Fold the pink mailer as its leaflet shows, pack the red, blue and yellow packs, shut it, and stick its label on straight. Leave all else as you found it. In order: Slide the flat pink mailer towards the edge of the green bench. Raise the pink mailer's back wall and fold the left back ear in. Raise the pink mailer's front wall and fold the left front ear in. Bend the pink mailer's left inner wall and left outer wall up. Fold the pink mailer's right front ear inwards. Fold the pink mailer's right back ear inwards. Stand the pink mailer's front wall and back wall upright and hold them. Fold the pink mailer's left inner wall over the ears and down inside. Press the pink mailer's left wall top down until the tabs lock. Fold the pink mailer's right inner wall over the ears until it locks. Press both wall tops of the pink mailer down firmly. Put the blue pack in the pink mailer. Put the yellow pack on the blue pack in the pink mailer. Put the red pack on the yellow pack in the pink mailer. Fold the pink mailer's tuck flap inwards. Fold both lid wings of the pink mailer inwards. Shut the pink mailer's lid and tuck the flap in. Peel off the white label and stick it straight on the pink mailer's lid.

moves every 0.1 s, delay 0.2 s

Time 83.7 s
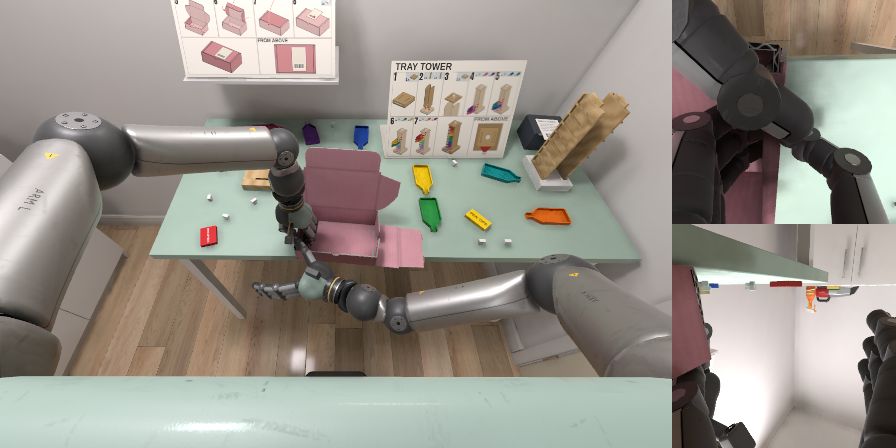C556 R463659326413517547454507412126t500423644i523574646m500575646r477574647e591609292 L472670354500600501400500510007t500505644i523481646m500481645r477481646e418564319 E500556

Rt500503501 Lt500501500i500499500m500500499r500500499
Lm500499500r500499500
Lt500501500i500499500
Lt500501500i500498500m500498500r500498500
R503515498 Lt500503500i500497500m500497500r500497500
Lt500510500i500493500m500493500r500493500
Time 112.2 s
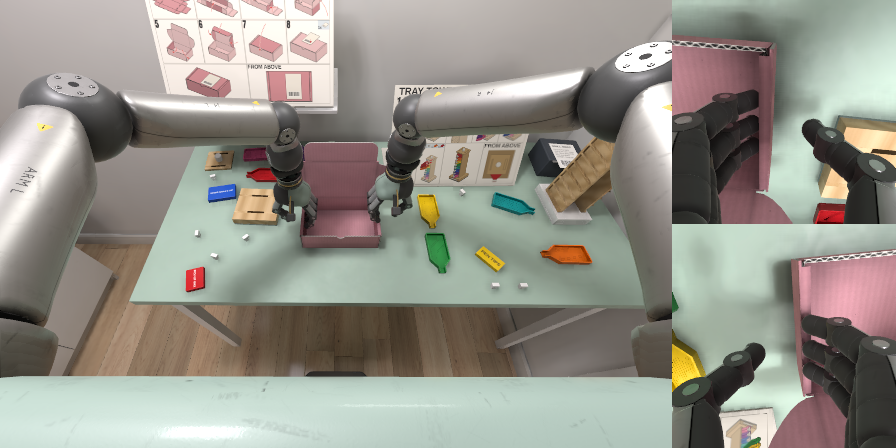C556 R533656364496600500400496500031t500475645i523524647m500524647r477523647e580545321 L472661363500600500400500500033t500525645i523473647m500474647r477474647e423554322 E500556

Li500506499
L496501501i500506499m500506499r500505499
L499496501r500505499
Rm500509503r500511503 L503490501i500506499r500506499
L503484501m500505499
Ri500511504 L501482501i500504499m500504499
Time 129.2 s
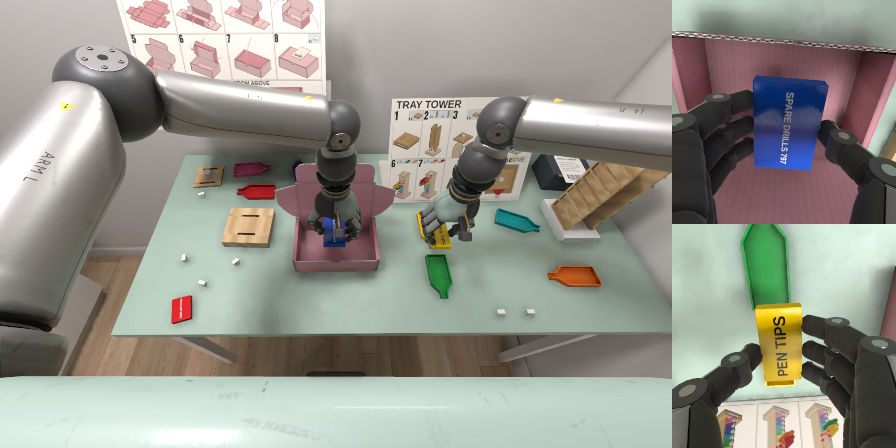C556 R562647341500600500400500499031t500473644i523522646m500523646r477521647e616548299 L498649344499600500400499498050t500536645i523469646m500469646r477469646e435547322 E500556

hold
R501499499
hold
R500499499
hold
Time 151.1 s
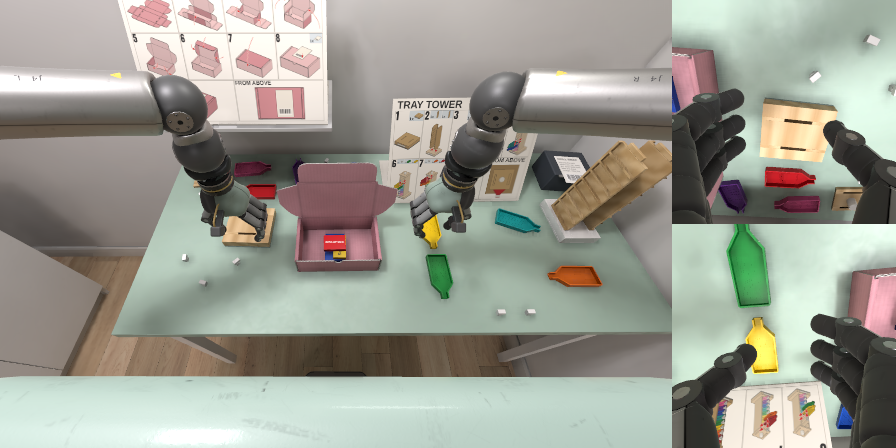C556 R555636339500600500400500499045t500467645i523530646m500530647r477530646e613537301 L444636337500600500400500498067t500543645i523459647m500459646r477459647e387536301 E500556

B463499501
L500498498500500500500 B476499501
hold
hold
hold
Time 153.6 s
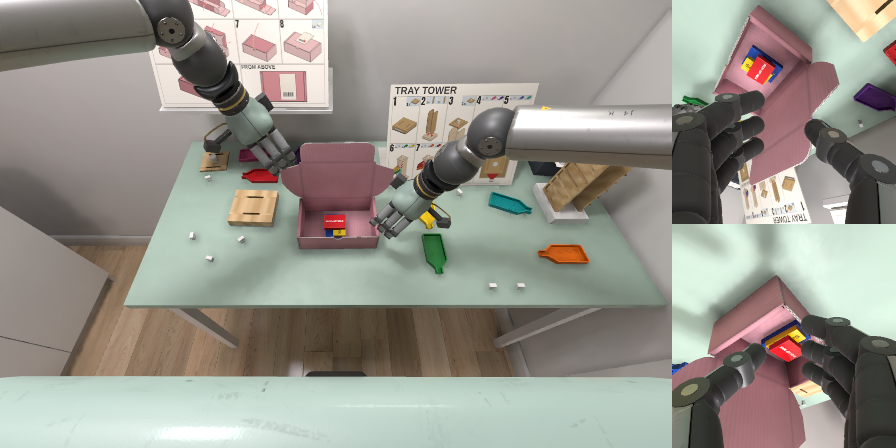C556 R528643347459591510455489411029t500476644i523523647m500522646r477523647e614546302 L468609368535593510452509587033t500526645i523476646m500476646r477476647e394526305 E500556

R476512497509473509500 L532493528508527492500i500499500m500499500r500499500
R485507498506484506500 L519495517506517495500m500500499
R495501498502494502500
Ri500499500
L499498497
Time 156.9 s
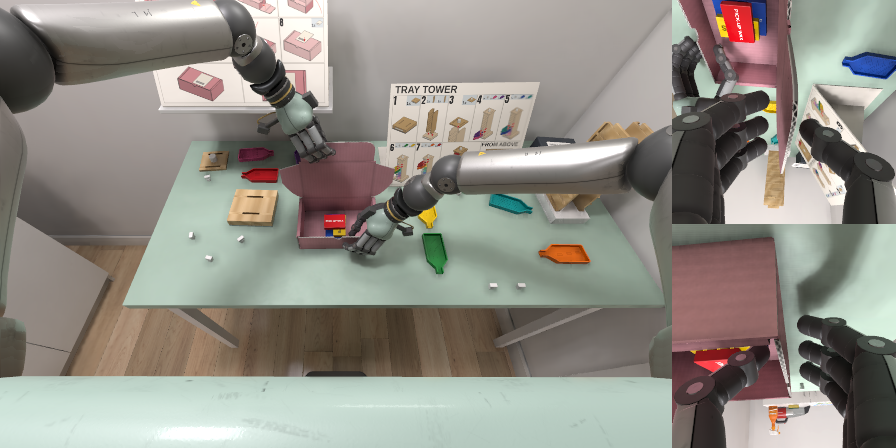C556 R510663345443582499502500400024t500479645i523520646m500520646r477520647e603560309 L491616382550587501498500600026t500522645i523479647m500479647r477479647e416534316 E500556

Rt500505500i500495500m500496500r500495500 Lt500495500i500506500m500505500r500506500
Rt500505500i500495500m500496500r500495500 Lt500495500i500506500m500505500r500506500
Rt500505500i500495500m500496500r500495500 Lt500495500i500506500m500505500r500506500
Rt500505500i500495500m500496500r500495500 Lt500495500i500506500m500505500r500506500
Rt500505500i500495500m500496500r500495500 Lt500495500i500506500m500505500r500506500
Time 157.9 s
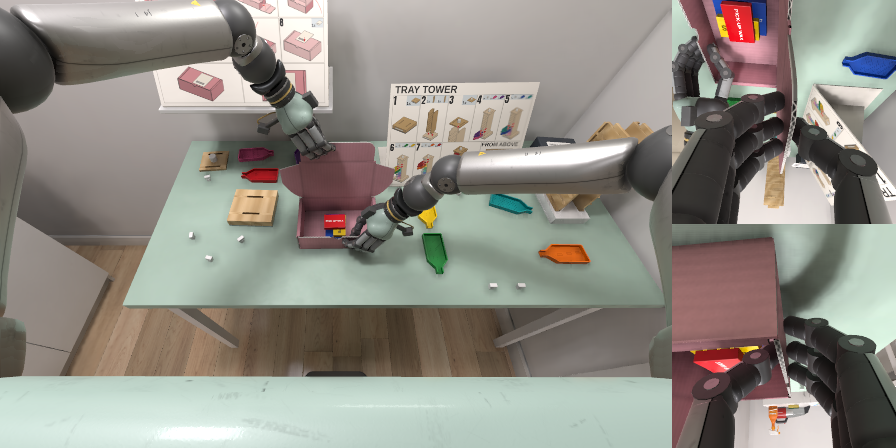C556 R510663345443582499502500400001t500490646i523508647m500509647r477508647e603560309 L491616382550587501498500600001t500511646i523492648m500493647r477494647e416534316 E500556

Rt500513494i500492497m500496498r500492497 Lt500479489i500512494m500509496r500510495
Rt500521489i500489495m500492495r500488495 Li500512494
Rt500522488i500488495m500490495r500488495
hold
Rr500488495
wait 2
L499501496508500500500
L499502493516500500500e476498492
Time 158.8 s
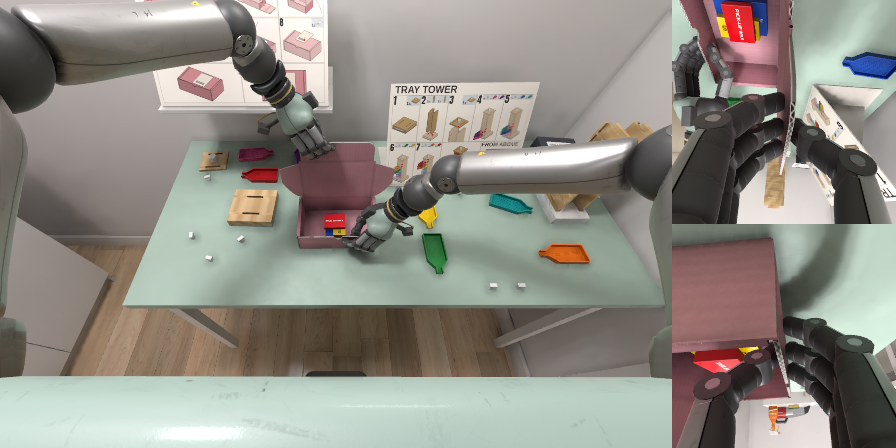C556 R510663345443582499502500400000t500492645i523507647m500507646r477507647e603560309 L491616382550587501498500600000t500509644i523493647m500494646r477495646e416534316 E500556

L498503491519500500500
L499505491519500500500
R500499499 L499506492519500501500
L499507493520500501500i500514494
L499508493520500500500
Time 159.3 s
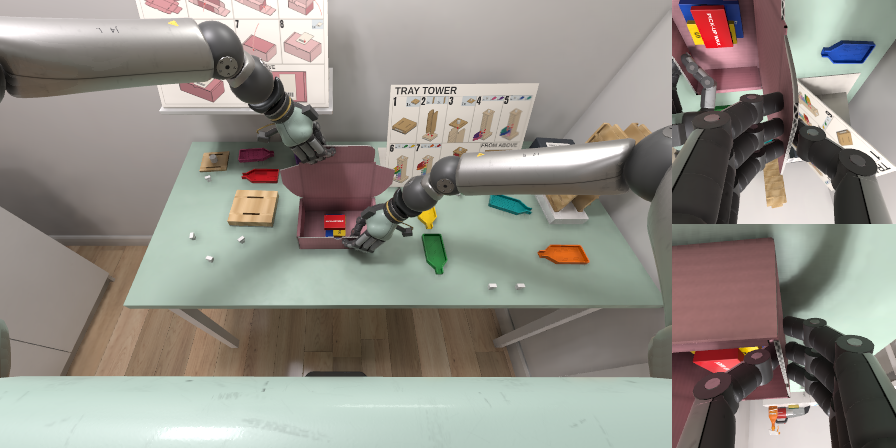C556 R510664346443582499502500400000t500492645i523507647m500507646r477507647e603560309 L491617380550583526498471596000t500509644i523492647m500494646r477496646e402534311 E500556

L499509492519501500500i500515494r500506497
L499510492519501501500
L499511493520500501500
L499513494519501500500e491518497
L500513494519501500500
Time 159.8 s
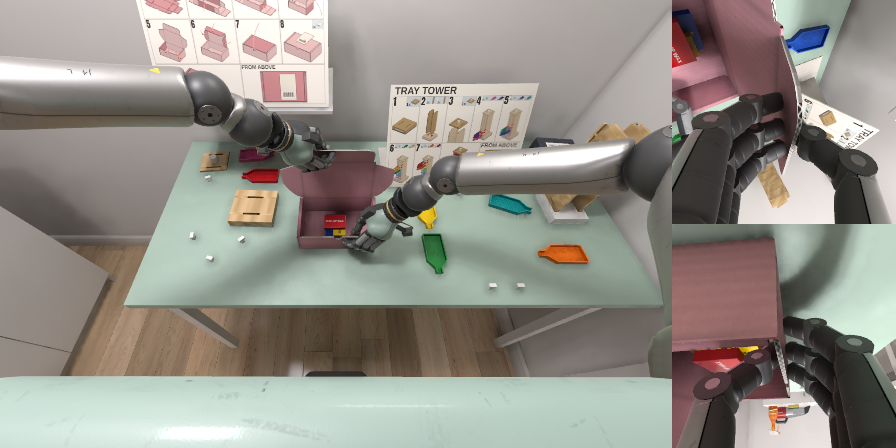C556 R510664346443582499502500400000t500492645i523507647m500507646r477507647e603560310 L491618378549571551498442582000t500510645i523492647m500494645r477497645e394538308 E500556

L500513493520501501500
L500512494519501501500
Re499502501 L501512495519500500500e496539497
L501512494519500500500e495548494
L499516493514500501500e497545493
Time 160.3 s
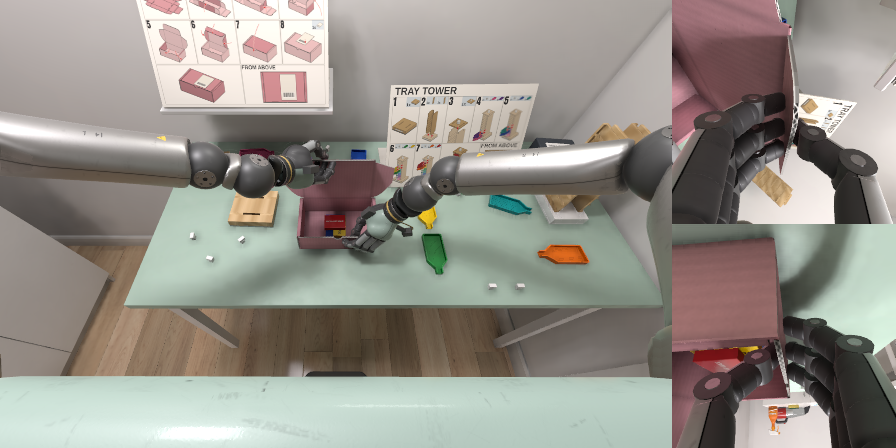C556 R510664346443582499502500400000t500492645i523507647m500507646r477507647e603561310 L491622376549546574499415553000t500510645i523494647m500495645r477496646e389553305 E500556

L499518494509500501500e502533496
L499514496t500480489i500510495m500506497r500510496
L500509497i500508496m500507497r500512495
hold
Li500506497r500514494
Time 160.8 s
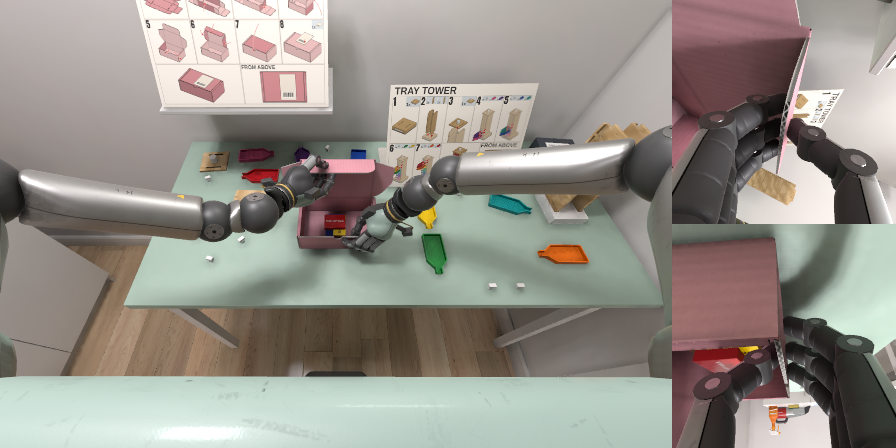C556 R510664346443582499502500400000t500492645i523507647m500507646r477507647e602561310 L491627374549532581499407537000t500510644i523497646m500494646r477492647e388566303 E500556

L499505498t500485492i500505497m500506497r500511495
L500507495t500495498i500502499m500502499r500504499
L500510492t500501500i500499500m500499500r500499500
L500511490
L500510490i500498500m500498500r500499499
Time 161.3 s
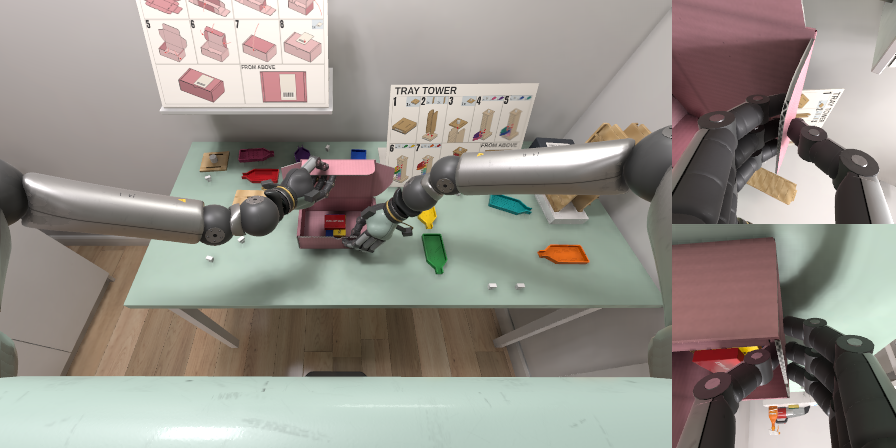C556 R510664346443582499502500400000t500492645i523507647m500507646r477507647e603561309 L491628373549532581499407537000t500512645i523497645m500494646r477491648e388567303 E500556

L501511491t500498499i500498500
L501512491t500499498i500496500m500496500r500498499e501513497
L501512492t500503498i500490501m500493500r500494499e500516495
L501513494t500506498i500486501m500489501r500490499e500515495
L501513496t500510498i500485501m500487501r500488499e502511498
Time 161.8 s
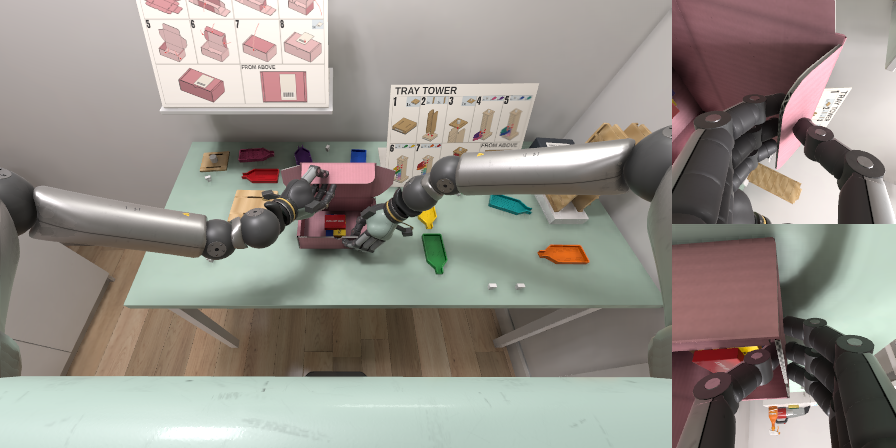C556 R510664346443582499502500400000t500492645i523507647m500507646r477507647e603561309 L491633369548532581499407537011t500518646i523493646m500490646r477487647e388572301 E500556

L501513497t500508499i500489501r500492500e504508500
L501513498t500505498i500493500r500496500e505507501
L499512497499501500500t500500499e502504500
L491506487493502499500t500496499e488491494
L482497477487503499500t500493499
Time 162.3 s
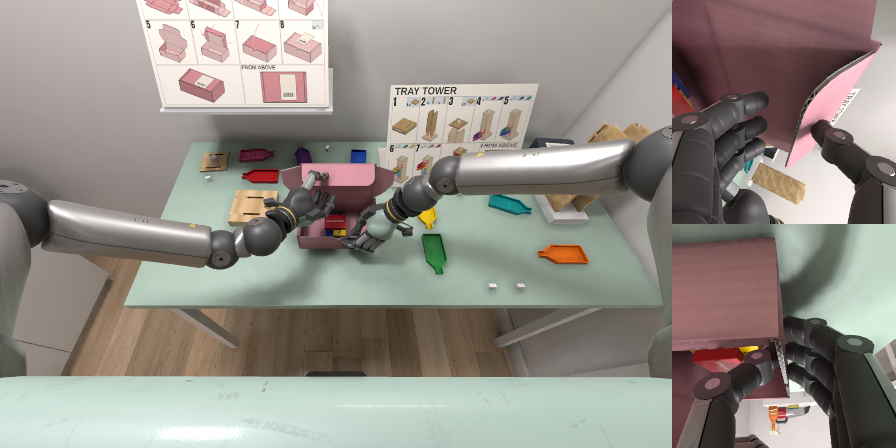C556 R510664346443582499502500400000t500492645i523507647m500507646r477507647e603561309 L491638368549532581499407537039t500534644i523478646m500478647r477477646e389576300 E500556

L476489474484504498500t500492499
L473485476483504497500t500492499
L472483481482504497500t500493500
L472481484480504497500
L472479485480504497500t500498501
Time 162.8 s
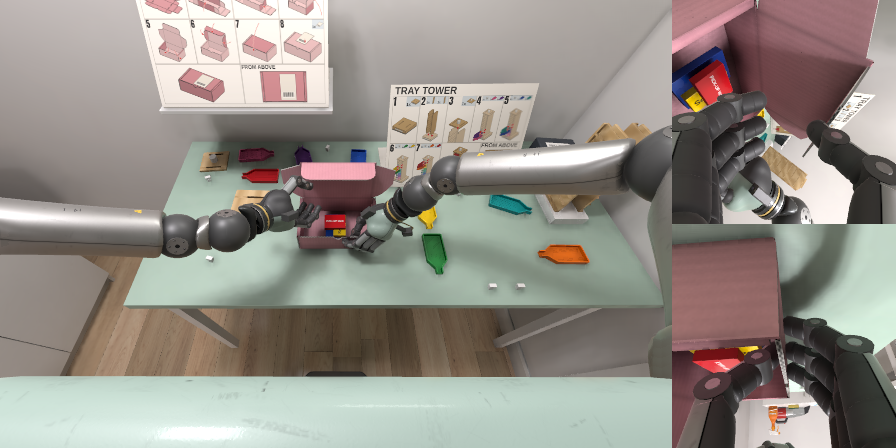C556 R510664345443582499502500400000t500492645i523507647m500507646r477507647e603560309 L479633356556550567498421561032t500526644i523477646m500477647r477477646e373561288 E500556

L473479487481504497500
L483488491488503499500
L493495496495501500500
hold
hold
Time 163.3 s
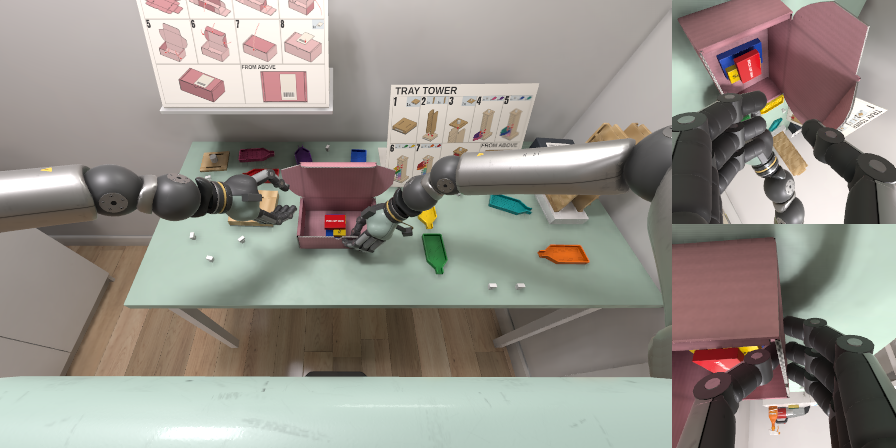C556 R510664346443582499502500400000t500492645i523507647m500507646r477507647e603561310 L468626351561562550498438578030t500524645i523477646m500477647r477477646e365551278 E500556

hold
hold
L501499499
R501499498 L502499499
hold
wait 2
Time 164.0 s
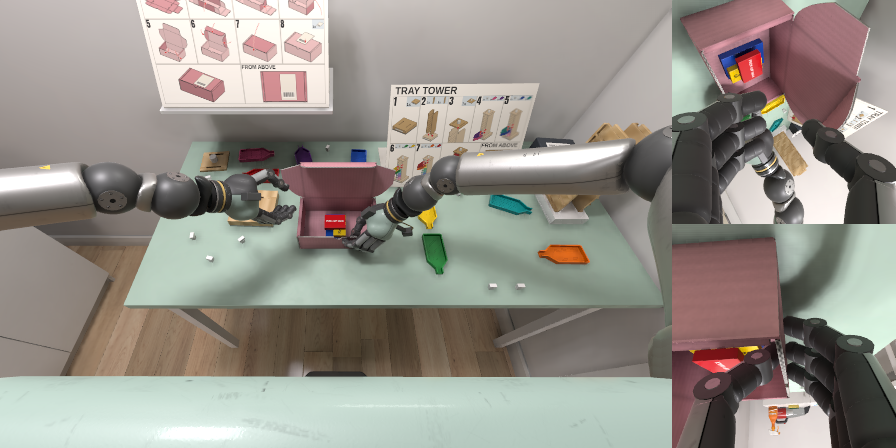C556 R510664345443582499502500400000t500492645i523507647m500507646r477507647e603560309 L468625351561562550499438579030t500524645i523477646m500477647r477477646e365551278 E500556

Rt500511495i500494497m500495498r500494497 L494497501496500499500t500503500i500498500m500497500r500498500
Rt500501500i500499500m500499500r500499500 L489494505492501499500e501490501
Rt500499500i500501500m500501500r500501500 L486492507491501499500i500498500e501489501
L487493506491500498500e500492500
Rt500500499i500501499m500501499r500501499 L487494507491500498500
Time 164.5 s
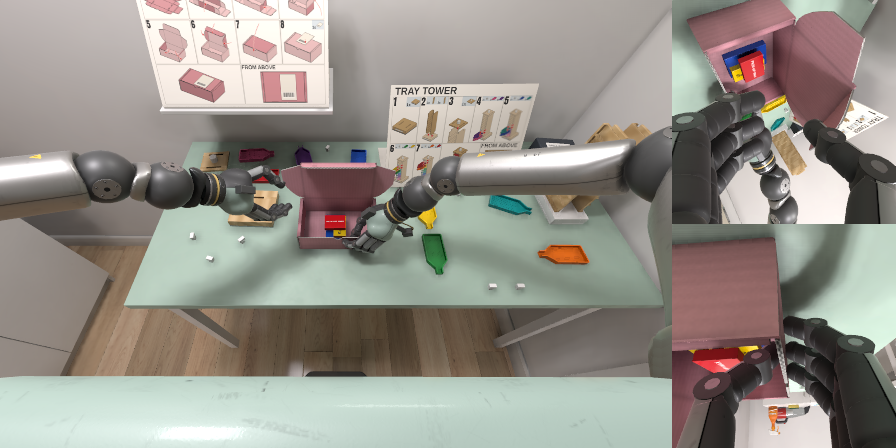C556 R510664345443582499502500400000t500490646i523508647m500508647r477508647e603561309 L465624353562565543499446584034t500527645i523475646m500475647r477475647e365548278 E500556

R501495499t500499500i500501500m500501500r500501500 L489494508491501499500
R505479499t500496499i500505500m500505500r500505500 L491496510491501499500
R510461500t500491499i500508500m500508500r500508500 L493498511491500498500
R519458501500500501500t500488499i500511499m500511500r500511499 L493498512491500498500
R527463501499500502500t500488500i500512500m500513501r500512500 L493498512491501499500
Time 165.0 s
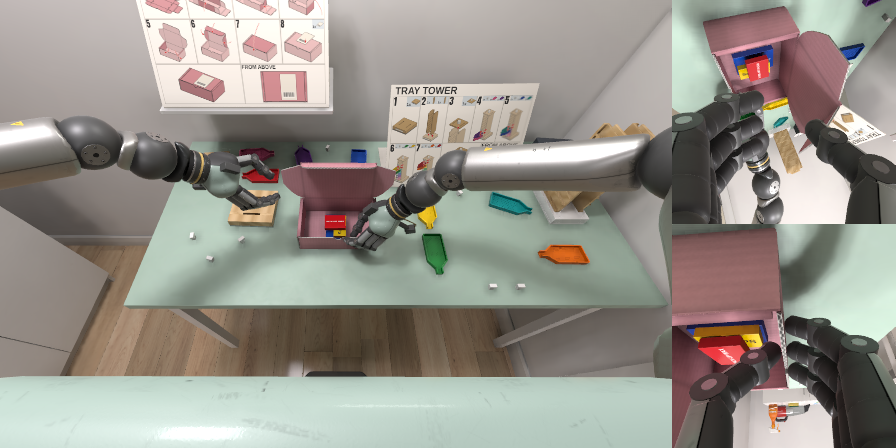C556 R512658345443582499502500400005t500488645i523511647m500511646r477510647e605558308 L459622357565569532498460591035t500527645i523475646m500474647r477475647e366545279 E500556

R536472502498500503500t500490500i500510500m500511500r500511500 L495498513491501499500
R543479505498500503500i500507500m500507500 L496499514491500498500
R547484505498500504500m500503500 L497501515491500498500
R546483506498500504500e518491481 L497502515492500499500
R545483508498500504500e514489485 L497502515492500499500
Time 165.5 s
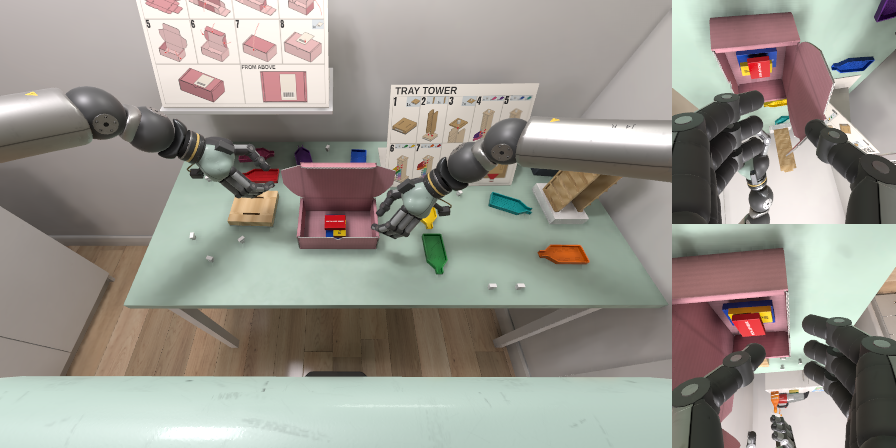C556 R529642348439579498501498400033t500474645i523524647m500525646r477525647e618549299 L456622365568571520497476597035t500527645i523475646m500474647r477475647e370544286 E500556

R539481514499500504500 L497502515491500498500
R523483526498500504500 L497503515491501498500
R507484539498500504500 L497503516492501499500
R498485546498500504500 L496503516492500499500
R496485547498500503500 L496503516491500498500
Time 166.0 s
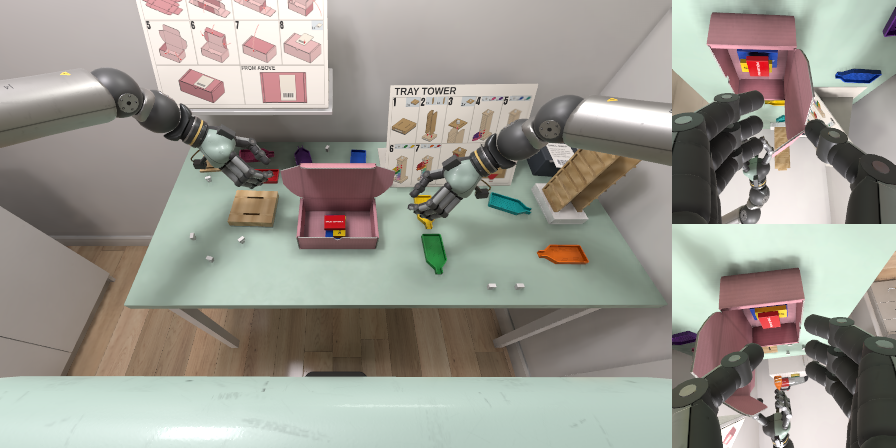C556 R548632360432574495501494400035t500473645i523525646m500526647r477526647e621545295 L454624374570571506498494600035t500527645i523475646m500474647r477475647e381544298 E500556

R496485546499500503500 L496502515491500498500
R496485542499501503500 L497501513492501499500
R498491525499501502500 L499500507
L501499501499500500500
R501498498
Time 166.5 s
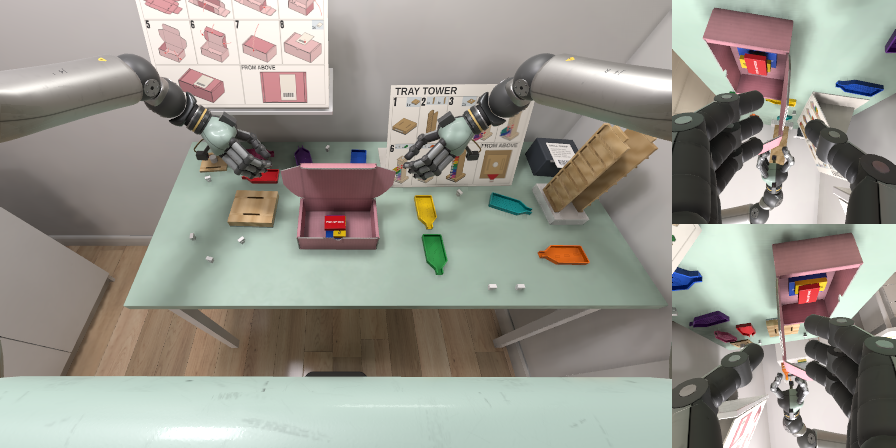C556 R546625381428569493502491400035t500473645i523525646m500526647r477526647e606545307 L452626381572569495499508600035t500527645i523475646m500474647r477475647e392546306 E500556

hold
hold
hold
R499501500 L500500500
R500501499 L499500500
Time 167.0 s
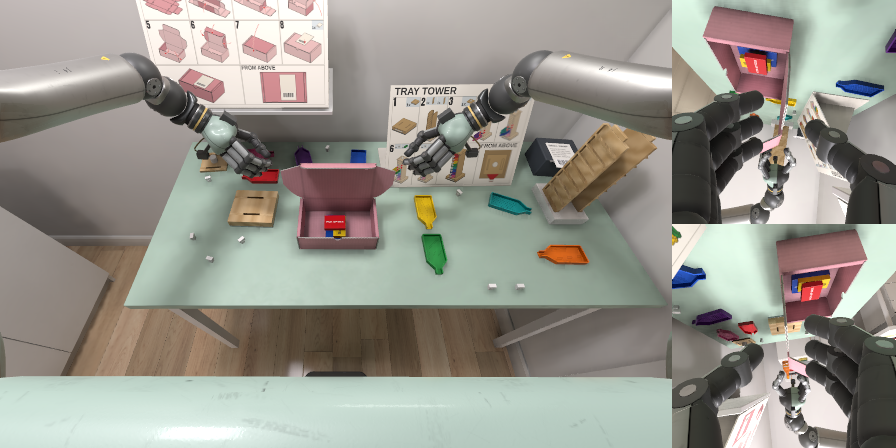C556 R546625382428569493501491400035t500473645i523525646m500526647r477526647e604546309 L452626381572569495499509600035t500527645i523475646m500474647r477475647e393546307 E500556

R500500498
hold
hold
hold
R491507496502501500500t500503500i500497500m500496500r500496500 L509508499502501500500t500497500i500503500m500504500r500503500
R483516493503501500500i500499500m500498500r500498500 L517516499503501500500t500498500i500501500m500502500r500501500
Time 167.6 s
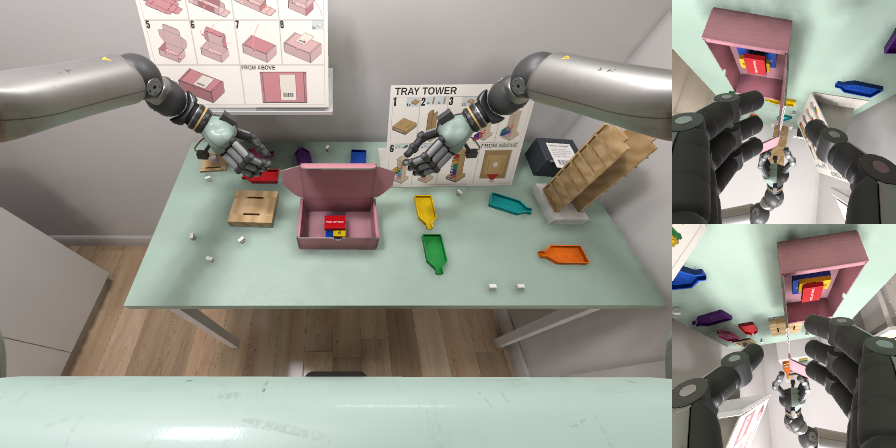C556 R546625382428569493501491400035t500473645i523525646m500526647r477526647e604546309 L452626382572569495499509600035t500527645i523475646m500474647r477475647e393546308 E500556

R481519493503501500500t500509498i500496499m500495499r500495499 L521519498502501500500t500491498i500504499m500505499r500505499
R480519494t500501500i500498500m500498500r500498500 L521519498t500498500i500502500m500502499r500502500
R479519496t500504499i500497499m500497499r500497499 L521520497t500496499m500503499
R480518498t500498501i500499500m500500501r500500501 L519518498t500492498i500505499m500505499r500505499
R488511498m500501500r500501500 L512511498t500500501i500499500m500500501r500500501
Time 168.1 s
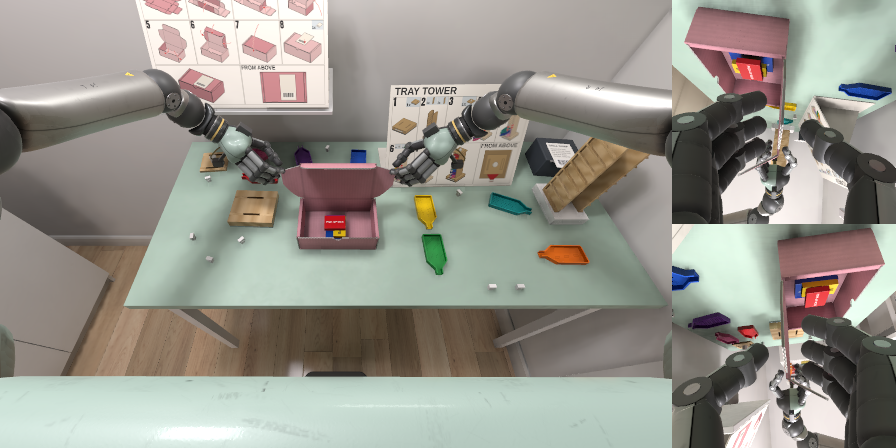C556 R538633380428570496500495400026t500478644i523523646m500522646r477522646e605551308 L460634382572570496500506600027t500522644i523478646m500478646r477478646e396551310 E500556

R496502499i500500501r500501500 Lt500503501i500499500r500499500
Lt500505502i500498501m500497501
hold
R500499498
hold
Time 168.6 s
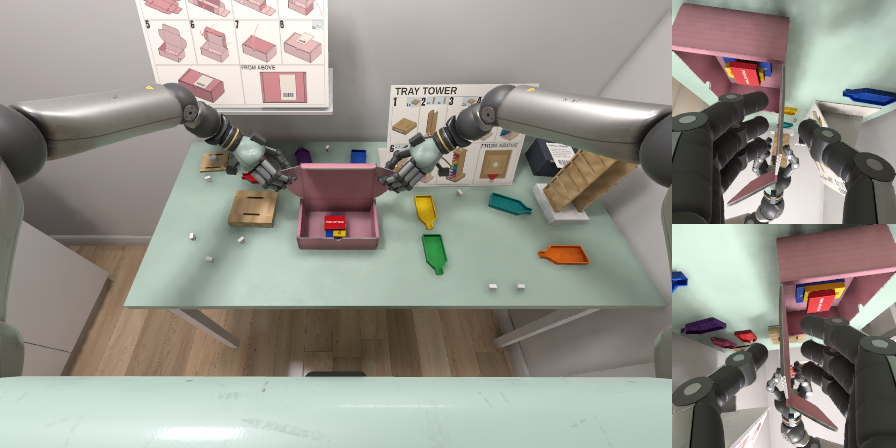C556 R533638380428570496500495400028t500477645i523522647m500522646r477522646e603554309 L466639381572570496500506600026t500523645i523478646m500479647r477478646e399555311 E500556

hold
L500498498
hold
hold
hold
Rt500501500i500498500m500499500r500499500 Lt500498500i500502500m500503500r500501500
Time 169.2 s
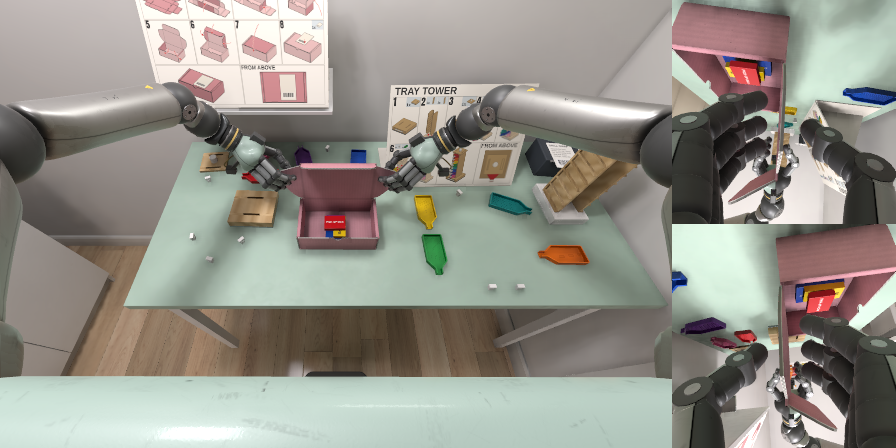C556 R533638380428570496500495400028t500477645i523522647m500522646r477522646e603554309 L466639381572570496500506600028t500523645i523478647m500478647r477478646e398555311 E500556

Rt500505500i500495500m500496500r500496500 Lt500494500i500505500m500506500r500504500
Ri500495500 Li500505500
Ri500495500m500496500r500496500 Lt500494500i500505500m500506500r500504500
Rt500505500i500495500m500496500r500496500 Lt500494500i500505500m500506500r500504500
Rt500505500i500495500m500496500r500496500 Lt500495500i500505500m500506500r500504500
Ri500495500m500496500r500496500 Lt500495500i500505500m500506500r500504501
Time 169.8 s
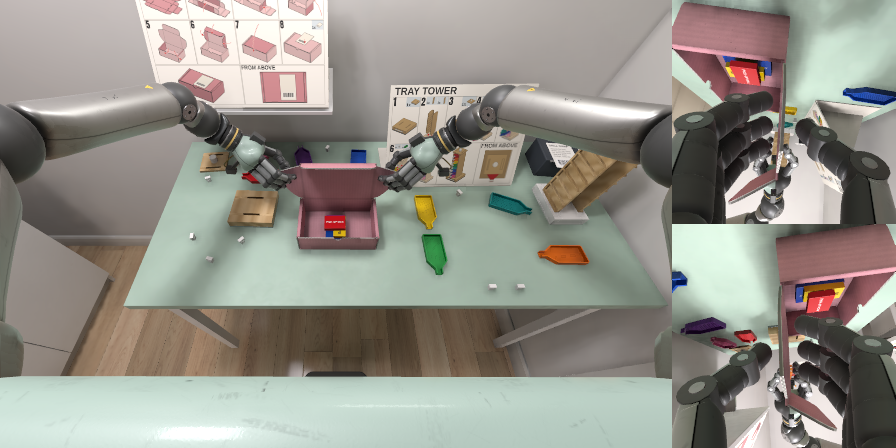C556 R533638380428570496500495400019t500481645i523517647m500518646r477518646e603554309 L466639381572570496500506600016t500518645i523483647m500484647r477482646e398555311 E500556

Rt500505500i500494500m500496500r500496500 Lt500495500i500505500m500506500r500504501
Rt500505500i500494500m500496500r500496500 Lt500495500i500505500m500506500r500505500
Ri500494500m500496500r500495500 Lt500495500i500505500m500506500r500506500
Rt500505500i500494499m500496500r500495500 Lt500495500i500505500r500506500
Rt500500501m500495500r500495500 Lt500499500i500505500m500501499r500506500
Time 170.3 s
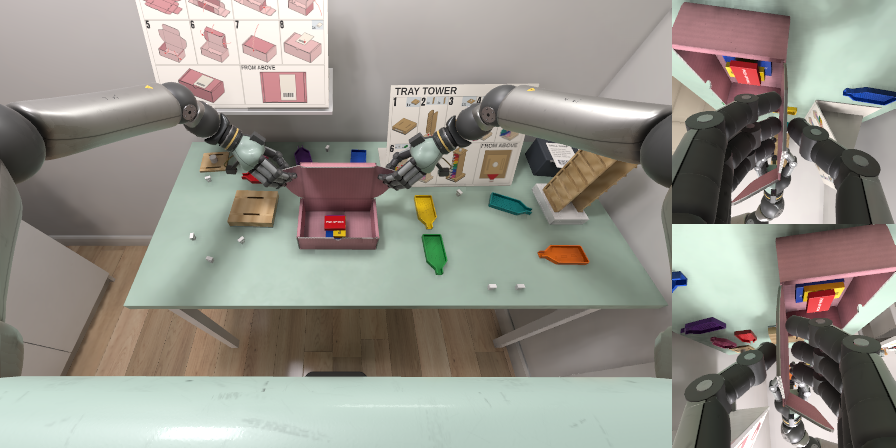C556 R533638380428570496500495400008t500487645i523509647m500513646r477513646e603554309 L466639381572570496500506600002t500511645i523490647m500492647r477488647e398555311 E500556

Rt500499500i500499499r500495500 Lt500498499i500501499m500504498r500503499
Rm500495500r500495500 Lt500491496i500504498m500508497r500504498
Rt500502499m500498500r500499500 Lt500483491i500507496m500511495r500507496
Rt500510496i500495498m500497498r500498498 Lt500477487i500511495m500514494r500509495
Rt500518492i500491497m500494497r500494497 Lt500479488
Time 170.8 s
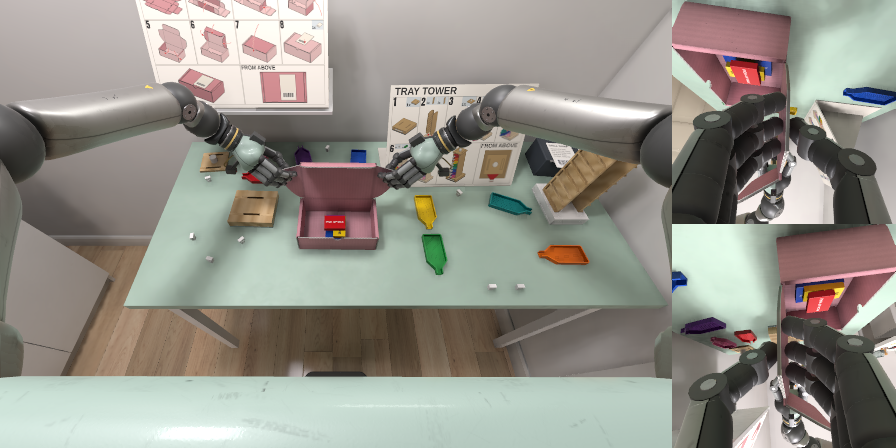C556 R533638380428570496500495400002t500487645i523507647m500507647r477506647e603554309 L466639381572570496500506600000t500510645i523493647m500493647r477493647e398555311 E500556

Rt500522489i500488495m500491495r500491495
Rr500490496
Rt500519490i500488495
Rm500491496
Rr500490495
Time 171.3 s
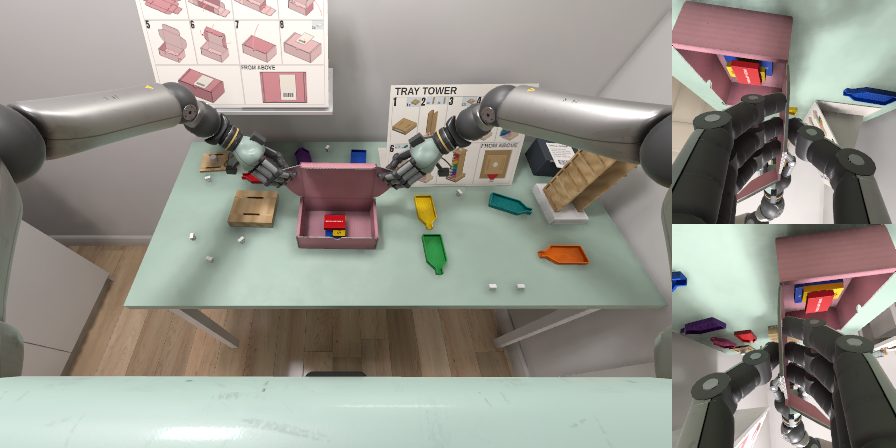C556 R533638380428570496500495400000t500491645i523506647m500506646r477506646e603554309 L466639381572570496500506600000t500509645i523494646m500494647r477493646e398555311 E500556

hold
hold
hold
R501498498
R501497498
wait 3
R500499496500507500500 L499500495501493500500
R500499493500515500500 L500500492501485501500
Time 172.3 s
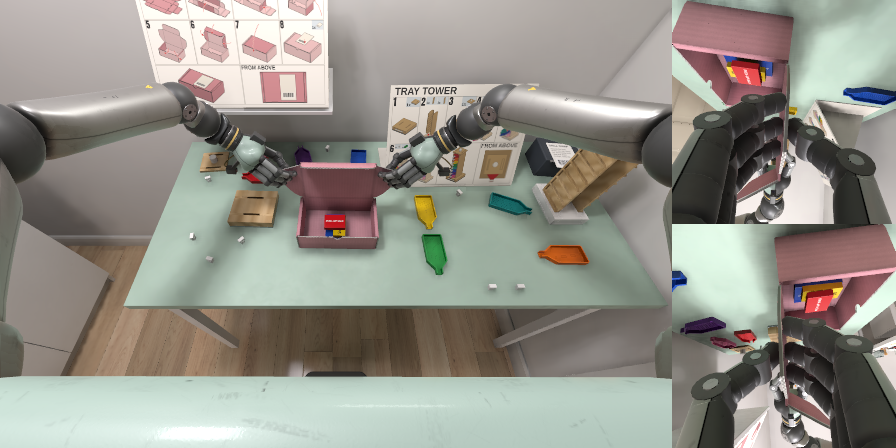C556 R533638379428570496500495400000t500491645i523506647m500506646r477506646e603554309 L466639381572570496500506600000t500509645i523494646m500494647r477493646e398555311 E500556

R499498491501518499500 L500499489500482501500
R499498491501518499500 L500499490500482501500
R499498493501518499500e518503485 L501499492501482501500e479504484
R499498494500518499500 L502500494501482501500e484503487
R498498494500518500500 L502500493500482501500
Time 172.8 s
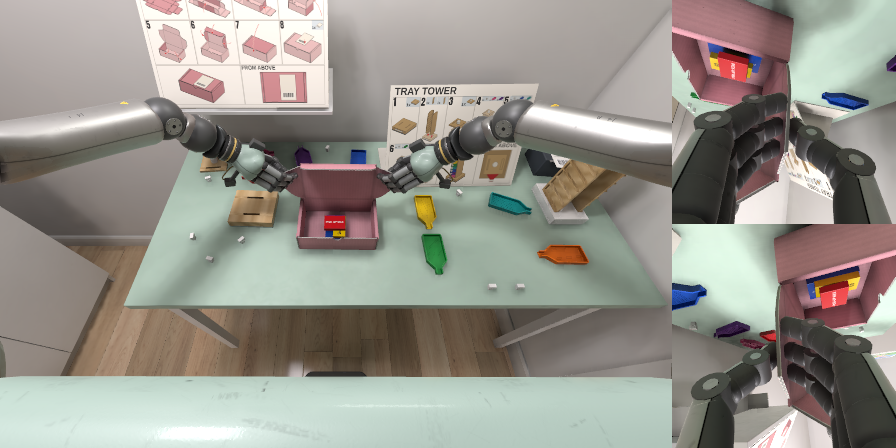C556 R532638377431571516473496404000t500491645i523505646m500506646r477507646e614557302 L466638379569571516473505596000t500509645i523494646m500494647r477492646e386557303 E500556

R497499493501518500500 L503500492500482501500
R496499492501517499500r500487494 L504500492500482501500
R495499492500517499500 L505500492501482500500
R494499492501518500500 L506500492501483500500
R493499492501518500500 L507500492500483501500
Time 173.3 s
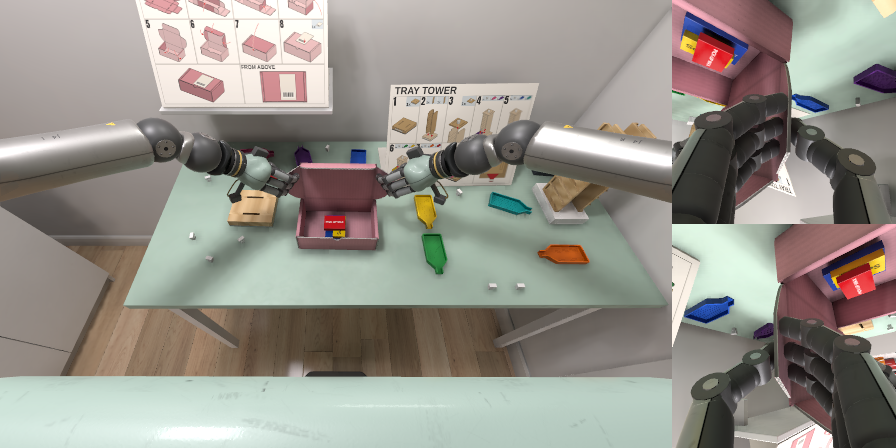C556 R531637374443572540440497420000t500491645i523504646m500506646r477508646e622558294 L467638376558571540440503580000t500509645i523495646m500494647r477492646e377559294 E500556

R492499493501517499500 L508500493500482501500
R491499494501517499500 L509500494501482501500
R490499494501518500500e490503510 L510501494501483501500
R489499494501517500500e486503513 L511501495501483501500
R488499496501517500500e483503517 L511501496501483500500e519501516
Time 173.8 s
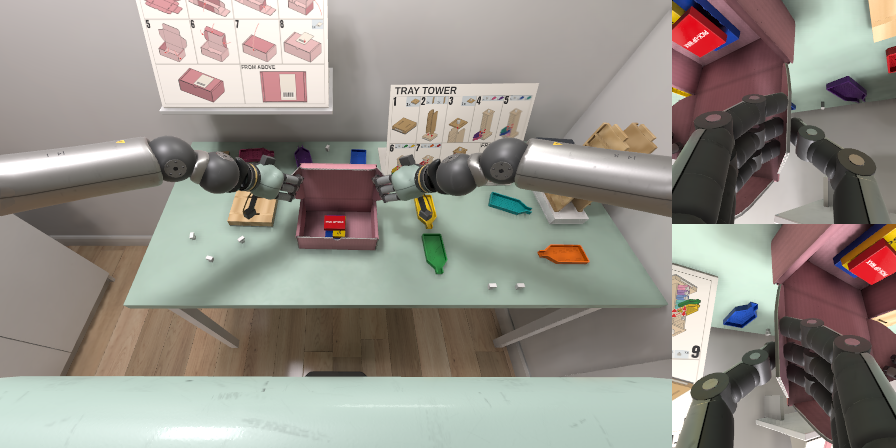C556 R529638371460571558417498444000t500490645i523504646m500506645r477506646e621561295 L470638373540571557417502556000t500509645i523495646m500494647r477493646e378561295 E500556

R488499496500517500500 L511501496500483500500r500507498e521502518
R487499497500517499500r500491496 L512500497500483501500
R487499498501517499500 L513501498500483501500
R486499500501517499500 L514501499501483501500
R485499500501516500500i500487494m500492497 L514500500500484501500i500512494r500504498
